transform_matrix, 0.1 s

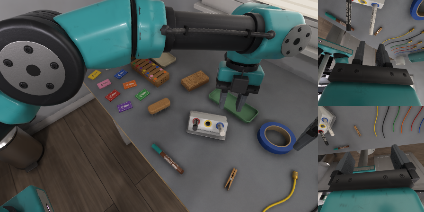R 656 -278 298, 0 0 -100, 0 -100 0, 94. L 706 -67 214, -27 -17 -95, 54 -84 0, 32. Camera 389 -175 600, 36 49 -79, 74 -67 -7
right matrix: 1.000 0.000 0.000 0.656 0.000 -1.000 0.000 -0.278 0.000 0.000 -1.000 0.298; gripper: 0.094
left matrix: 0.799 0.539 -0.266 0.706 0.510 -0.843 -0.174 -0.067 -0.318 0.003 -0.948 0.214; gripper: 0.032

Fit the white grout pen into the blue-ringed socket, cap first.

done
